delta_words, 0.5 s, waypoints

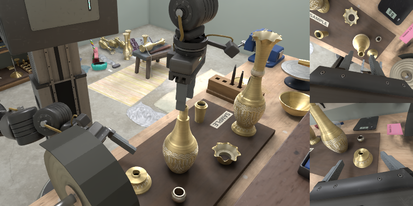R -75 526 498, 83 45 -32, -35 0 -94, 110. L 76 355 544, 0 100 0, -41 0 -91, 48. Camera 596, 1 56 83, 100 -2 0

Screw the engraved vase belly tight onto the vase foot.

R right 35 down 36 near 14 tipaway 0 L down 38
